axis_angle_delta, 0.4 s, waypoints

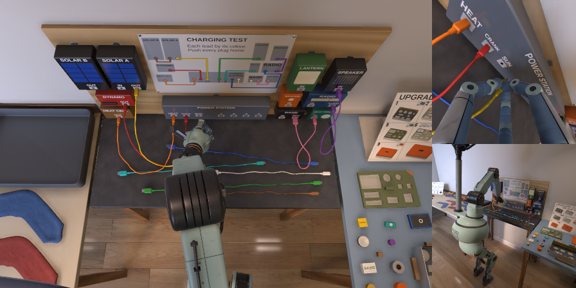R 619 122 864, 82 -7 -57, 20 -89 41, 3, tips 0 -12 145, 3 2 141, -8 9 145. Base. Camera 172 38 1877, 35 3 -94, 9 -100 1

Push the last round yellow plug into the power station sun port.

position: -0.2 1.8 -0.3; rotation: 0.03 -0.05 1.00 9.6; gripper: 0.0; thumb: 0.0 0.8 -0.4; index: -0.4 -0.2 -0.3; middle: 1.0 -1.0 -0.7
